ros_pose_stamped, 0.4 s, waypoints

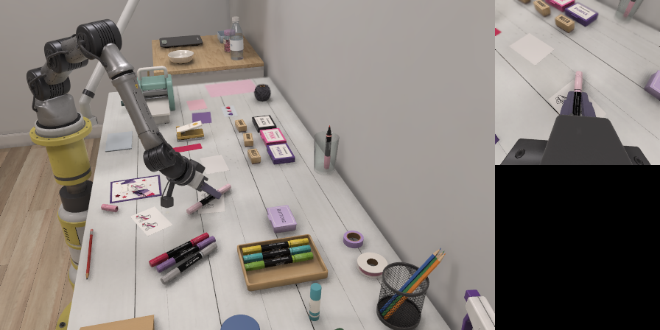R 507 79 22, 8 65 -76, 99 -13 0, 14. Camera 1153 -694 702, -49 71 -51, 83 55 -3
pose: {position: {x: 0.5065, y: 0.0793, z: 0.0220}, orientation: {x: -0.706, y: -0.616, z: -0.261, w: 0.231}}
gripper: {position: 0.0139}

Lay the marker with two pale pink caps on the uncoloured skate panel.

pose: {position: {x: 0.5063, y: 0.0791, z: 0.0188}, orientation: {x: -0.706, y: -0.616, z: -0.262, w: 0.231}}
gripper: {position: 0.0000}
